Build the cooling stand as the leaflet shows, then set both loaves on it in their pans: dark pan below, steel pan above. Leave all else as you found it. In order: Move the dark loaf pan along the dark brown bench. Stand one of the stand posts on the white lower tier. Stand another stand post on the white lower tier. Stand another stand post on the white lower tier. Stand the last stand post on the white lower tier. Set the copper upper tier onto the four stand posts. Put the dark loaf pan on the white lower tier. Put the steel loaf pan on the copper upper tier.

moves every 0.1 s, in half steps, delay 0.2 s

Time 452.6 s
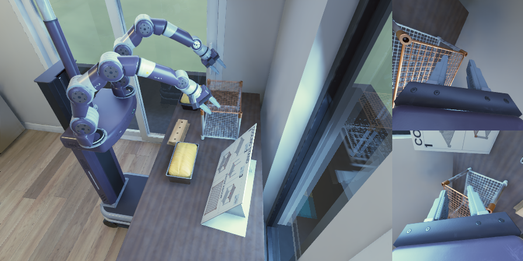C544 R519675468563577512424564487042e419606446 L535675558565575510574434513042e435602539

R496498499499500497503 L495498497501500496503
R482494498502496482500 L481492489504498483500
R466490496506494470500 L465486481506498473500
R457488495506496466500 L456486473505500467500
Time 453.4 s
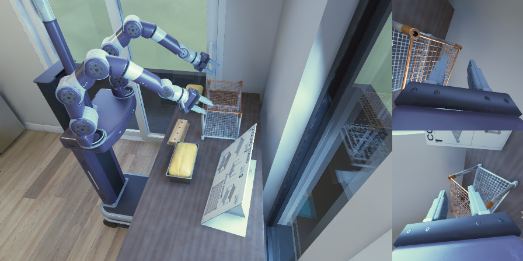C544 R510673468581555518446583489045e408602444 L525673554583553515552415509045e421603536

R478504500503504481500 L476502474501508481500
R470504499505508475500 L465504474502510475500
R460508499504512469500 L455510470506512470500
R458514498504518466500 L451516465504516469500
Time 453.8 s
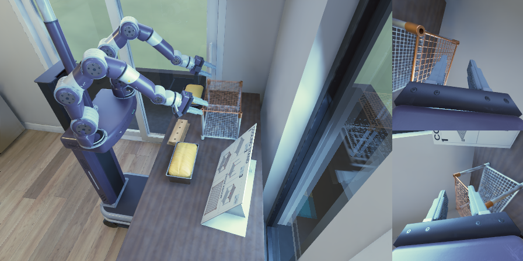C544 R506674468590541516459591494045e405603445 L521674550591540511540408505045e417604535

R461520498502522468500 L454520461503518471500
R462526496503524471500 L456524461500522471500
R463528494502524472500 L458526459500524471500e542528516
R465528495499526473500e525550548 L458528459500524476500e561526524
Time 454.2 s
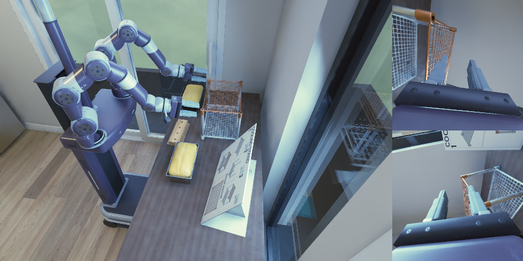C544 R497678467598520503480598500045e407608450 L511678542598520499520402500045e417609535

R469528496497526476500e522554549 L464528461498522477500e563532525
R473524496498522482500 L471524468498518482500
R481516497499514487500 L479514478499514487500
R488508497500508493500 L486506488500508493500
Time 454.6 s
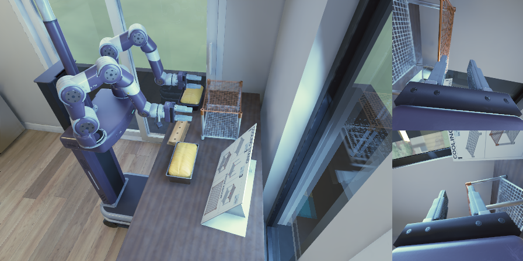C544 R491683466599503486497600501045e411618460 L503684535599504484504400499045e427615539

hold
hold
hold
hold
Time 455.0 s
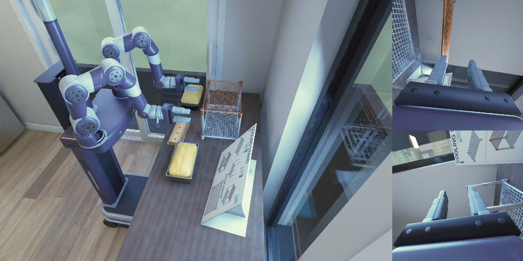C544 R490685466598500483500600501045e412620462 L502685533598501481501400499045e429617540

hold
R497498498 L498498496
hold
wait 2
B498503500
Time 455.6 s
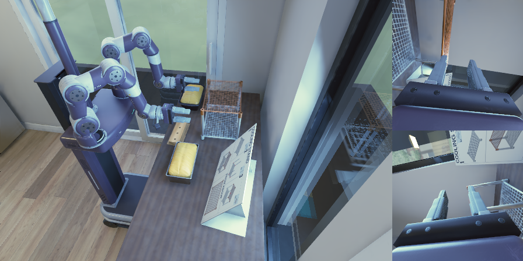C544 R490685466598500483500600501045e412620462 L502685533598501481501400499045e429617540

B494509500
B488518500
B481528500
R494496508498500499500 B475537500
